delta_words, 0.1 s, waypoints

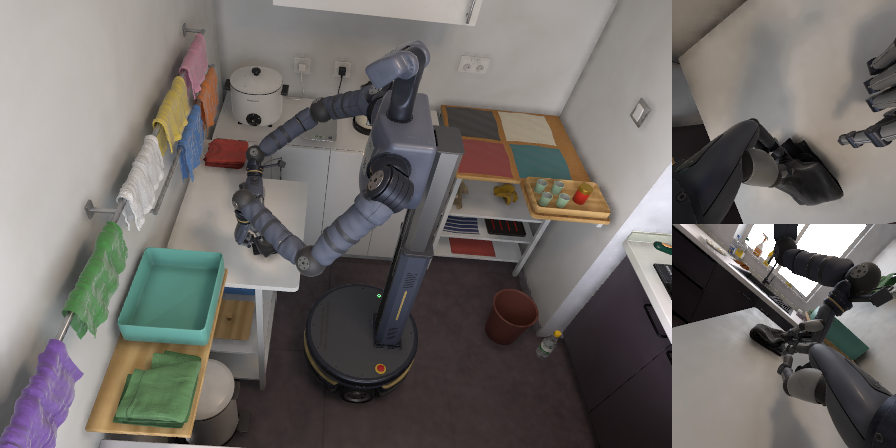R -173 1340 1293, 3 93 -37, 5 -37 -93, 0, tips 32 78 94, 29 110 121, 5 40 64, -10 38 59, -22 37 55. L -155 1328 1143, 63 77 9, 76 -64 12, 0, tips 15 -38 125, 17 -53 126, 7 -45 63, -10 -43 56, -22 -42 51. Base. Camera 1370, 7 73 68, 100 -9 0

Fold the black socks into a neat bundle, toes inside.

R right 0 tipaway 0t500500500i500500500m500500500r500500500l500500500 L left 8 up 2 near 1 tipleft 2 open 41t501531499i499467499m500501506r500502507l501502506
